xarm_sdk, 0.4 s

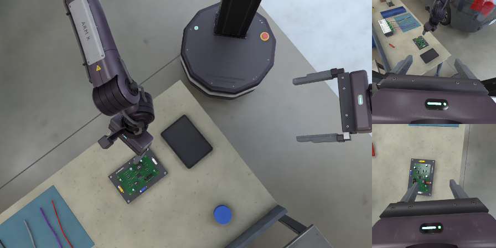R 623 -316 944, 45 -26 -85, -56 -83 -4, 80. L 495 83 1179, 14 -82 -56, -99 -14 -5, 110. Camera 623 -134 1773, -11 -3 -99, -13 99 -1
right.set_servo_cartesian([623.1, -316.4, 944.3, -177.4, -31.2, -35.5])
right.set_gripper_position(621)
left.set_servo_cartesian([495.0, 82.9, 1179.0, -174.9, -55.8, -86.4])
left.set_gripper_position(850)

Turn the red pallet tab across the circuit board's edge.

right.set_servo_cartesian([620.7, -315.9, 948.6, -177.6, -31.1, -35.5])
left.set_servo_cartesian([495.9, 83.0, 1178.7, -174.8, -55.8, -86.4])
